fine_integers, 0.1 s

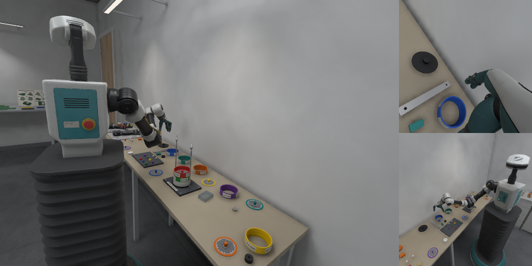R 533 -475 198, 0 0 -100, 65 -76 0, 96, tips 15 -12 123, 24 106 124, 6 106 125, -10 40 66, -21 39 59. Base. Camera -947 -158 609, 89 -38 -26, -37 -93 7
53309,-47507,19805,-29458,-10898,57,9600,1527,-1206,12295,2372,10613,12409,605,10583,12541,-973,3990,6570,-2149,3944,5944,0,0,0

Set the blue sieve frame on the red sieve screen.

53093,-48956,17511,-29541,-10637,67,9600,1528,-1133,12287,2391,10620,12399,601,10602,12538,-976,3981,6566,-2145,3953,5923,-1,13,2
